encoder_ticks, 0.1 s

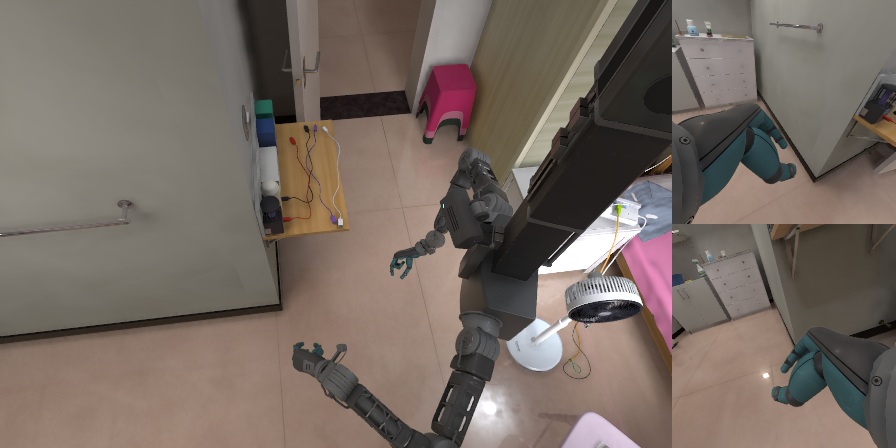R joints 34 71 -101 128 -48 -33 159, 301 -121 546, 6 74 -67, 100 -8 0, 14, tips 15 27 124, 15 68 126, 6 43 74, -10 40 66. L joints 33 79 -7 107 93 -68 47, 532 376 960, 12 -60 -79, -98 -21 1, 15, tips 15 -25 124, 15 -68 126, 6 -43 74, -10 -41 66. Torso joints 113. Base. Camera 371 719 2357, 12 -48 -87, -96 -27 1
2440,2852,901,3507,1499,1677,3857,14,15,27,124,15,68,126,6,43,74,-10,40,66,2422,2942,1963,3271,3110,1278,2577,15,15,-25,124,15,-68,126,6,-43,74,-10,-41,66,113,0,0,2048

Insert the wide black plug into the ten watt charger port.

2440,2856,901,3507,1497,1680,3859,14,16,26,124,15,68,126,6,44,74,-10,40,66,2423,2941,1961,3273,3108,1278,2580,16,16,-25,125,15,-68,126,6,-43,73,-10,-41,66,113,2,-4,2050
